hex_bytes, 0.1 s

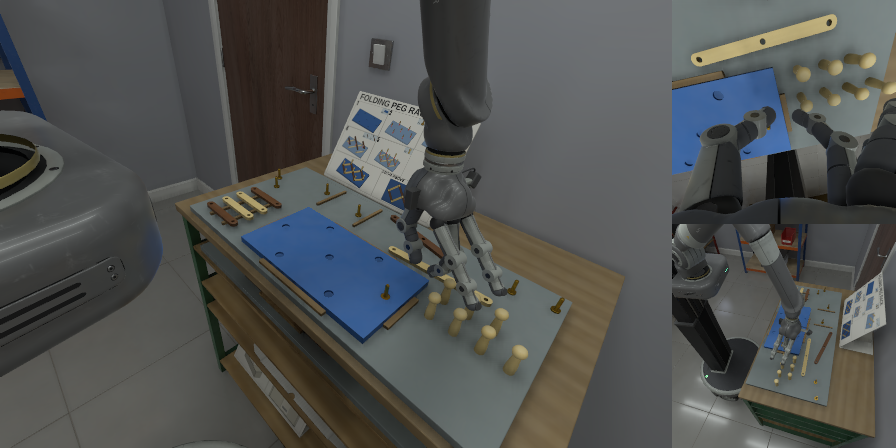R 186 372 451, 5 100 -8, 51 -9 -85, 21, tips 0 -23 176, 30 125 157, 0 21 178, -30 125 157. Base. Camera 493, 4 56 83, 100 -6 0

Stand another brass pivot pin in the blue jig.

91688980F7FE802771DB5800800800800800800800800800800800800800800800
